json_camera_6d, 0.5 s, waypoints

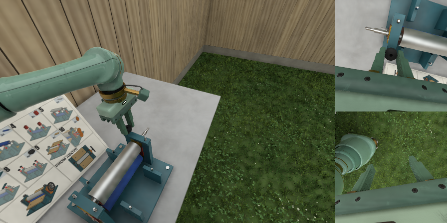R 396 49 328, -1 73 69, 88 -33 35, 76. L -130 51 500, 10 76 65, -42 62 -66, 26. Base. Head -6 43. Camera 563, 0 -73 -68
{"right": {"position": [0.396, 0.049, 0.328], "rotation": [-0.481, -0.605, 0.634, 0.876, -0.326, 0.355], "gripper": 0.076}, "left": {"position": [-0.130, 0.051, 0.500], "rotation": [0.904, 0.207, -0.375, -0.417, 0.620, -0.664], "gripper": 0.026}, "base": [0.000, 0.000, 0.000], "head": [-0.097, 0.752]}

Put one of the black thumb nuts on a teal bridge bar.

{"right": {"position": [0.396, 0.049, 0.328], "rotation": [-0.481, -0.605, 0.634, 0.877, -0.326, 0.355], "gripper": 0.076}, "left": {"position": [-0.130, 0.057, 0.505], "rotation": [0.904, 0.207, -0.375, -0.417, 0.621, -0.663], "gripper": 0.019}, "base": [0.000, 0.000, 0.000], "head": [-0.097, 0.752]}
